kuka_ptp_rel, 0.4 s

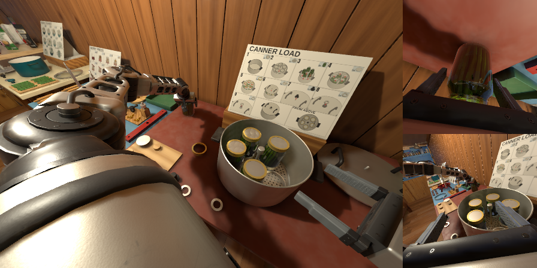R joints 49 57 -68 129 -67 19 -48, 355 -5 255, 17 97 -17, 99 -17 0, 105. L joints 68 69 -93 55 72 -37 43, 506 660 65, 43 38 -82, -66 75 0, 96. Torso joints 423. Base. Head 49 45. Camera 94 61 519, 47 53 -70, 75 -66 0

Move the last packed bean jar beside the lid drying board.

L: PTP_REL {A1 0.04, A2 0.20, A3 0.06, A4 0.27, A5 -0.09, A6 -0.10, A7 0.04}
L: GRIP(68.4)
